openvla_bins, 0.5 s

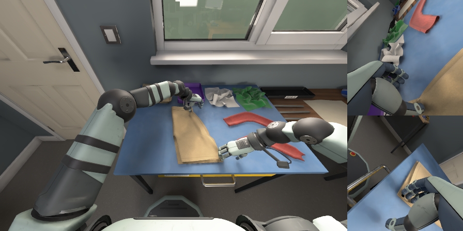R 239 180 489, 0 67 75, -100 0 0, 53, tips 12 7 104, 18 72 105, 4 72 105, -11 72 102. L 126 -40 675, 9 62 78, -91 37 -19, 53, tips 12 -6 104, 17 -72 105, 3 -72 105, -10 -72 102. Base. Head 0 49. Camera 1329, 0 -66 -75

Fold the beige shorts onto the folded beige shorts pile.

131 105 122 128 158 163 167 128 128 128 128 128 128 128 128 128 128 128 128 126 125 105 128 112 110 166 128 128 128 128 128 128 128 128 128 128 128 128 128 128 128 128 128
